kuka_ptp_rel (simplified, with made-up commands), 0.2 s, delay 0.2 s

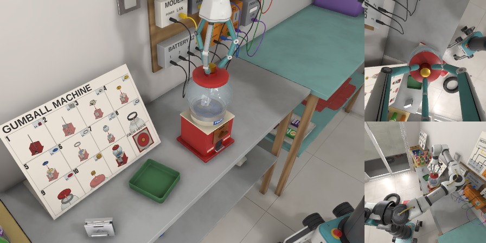R joints 110 58 -97 76 -83 101 89, 570 -378 318, 0 0 -100, -32 95 0, 40, tips 0 -26 200, 23 13 199, -24 13 200. Torso joints 378. Base. Camera 910 318 802, -25 -69 -68, -94 34 0

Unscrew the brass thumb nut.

PTP_REL {A1 1.60, A2 -0.12, A3 -2.33, A4 -0.42, A5 1.44, A6 -0.78, A7 22.66}
GRIP(32.6)
SET_thumb({thumb_x 0.0, thumb_y 5.9, thumb_z 0.0})
SET_index({index_x -4.2, index_y -2.4, index_z 0.2})
SET_middle({middle_x 4.8, middle_y -1.9, middle_z 0.8})
SET_torso({t1 -2.0})
